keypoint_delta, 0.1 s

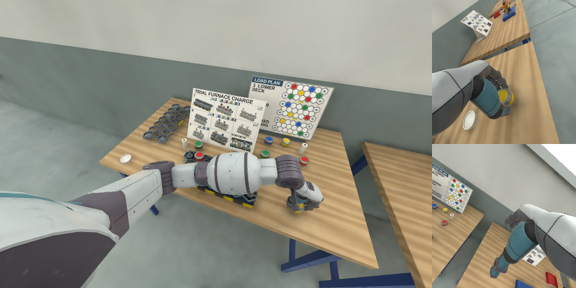R 769 55 179, 0 100 0, 34 0 94, 119, tips 21 -14 152, 30 130 154, 6 130 155. L 338 626 253, -1 100 0, -100 -1 -5, 41, tips 21 -26 153, 34 -88 155, 9 -89 154. Base. Head 20 46. Camera 674, 0 72 69, 100 0 0

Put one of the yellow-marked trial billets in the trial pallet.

R499500499501500501501499501t500500500 L479455510515500501485500499t502475494i498514497m500511497 B500500500
